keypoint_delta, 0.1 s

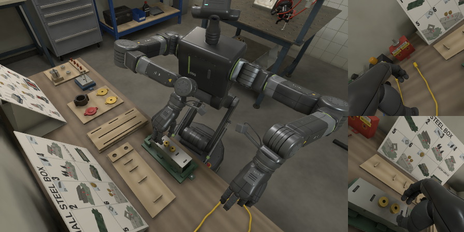R -10 639 452, -2 100 -2, -75 -3 -66, 31, tips 15 23 124, 24 70 125, 6 69 126, -10 41 65, -22 40 58. L 207 595 220, 0 100 0, 71 0 70, 66, tips 15 -6 124, 24 -87 126, 6 -88 125, -10 -40 66, -21 -40 59. Base. Camera 1598, 3 75 67, 100 -4 0

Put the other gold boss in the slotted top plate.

R455469533513501512487500489t500492500i500510500m500510500r500499501l500500500 L500500501497499496503499502t500500500i500499500m500500500r500500499l500500500 B500500500
